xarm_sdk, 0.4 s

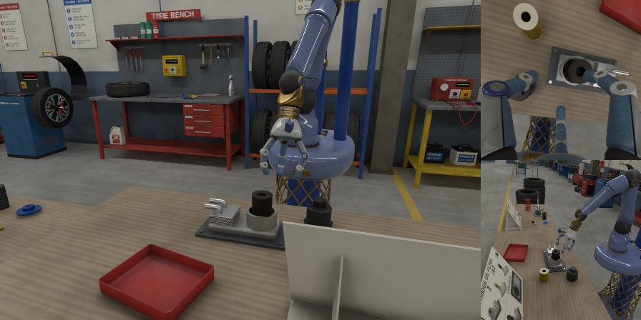R 469 17 184, 35 -2 -94, -26 -96 -8, 81, tips 0 -48 147, 42 24 147, -42 24 147. Camera 1265 181 475, -90 -32 -30, -34 94 -1
arm.set_servo_cartesian([469.3, 16.5, 184.5, -175.2, -19.8, -16.6])
arm.set_gripper_position(482)
arm.move_thumb(0.0, -48.1, 146.5)
arm.move_index(41.5, 24.0, 146.5)
arm.move_middle(-42.4, 24.4, 146.5)

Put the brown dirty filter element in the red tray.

arm.set_servo_cartesian([498.7, -27.5, 136.4, -166.5, -22.0, -36.6])
arm.set_gripper_position(485)
arm.move_thumb(0.0, -48.3, 146.6)
arm.move_index(41.7, 24.2, 146.6)
arm.move_middle(-42.1, 24.3, 146.5)
